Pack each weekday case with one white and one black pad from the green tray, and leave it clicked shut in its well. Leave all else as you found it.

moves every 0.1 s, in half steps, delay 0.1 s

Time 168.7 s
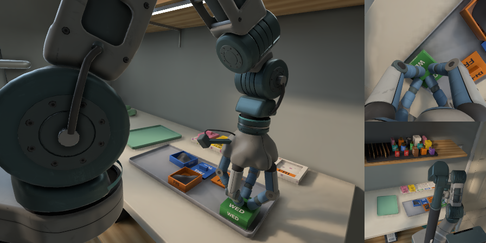C516 R540566336501600500568499573007t500487653i521500656m500513654r478500656e494452310

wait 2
R500502500
R500500500
R499494502
R503470511
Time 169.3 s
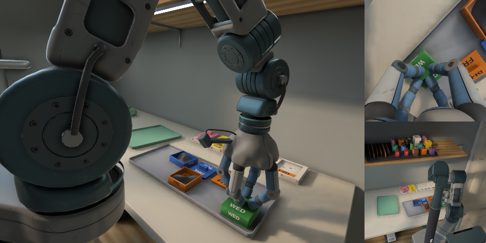C516 R540566336501600500568499573007t500487653i521500656m500513654r478500656e494451310

R510448528
R522454562
R531472592499502502500
R536488609
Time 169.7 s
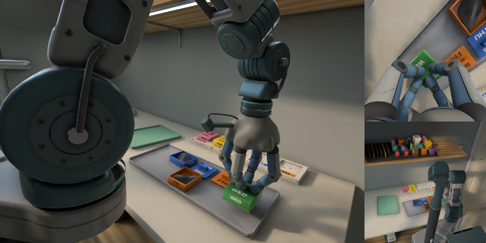C516 R543557345501600500568499573007t500487653i521500657m500513654r478500656e494452316

R537496611500502500500
R537500611m500488493
R537502613501502498500
R536500610
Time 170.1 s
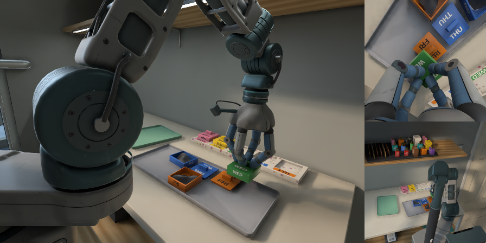C516 R551557369500600500569500572007t500487653i521500657m500513654r478500656e502458333

R536500610500502500500
R537500611
R537500611501502498500
R536498609
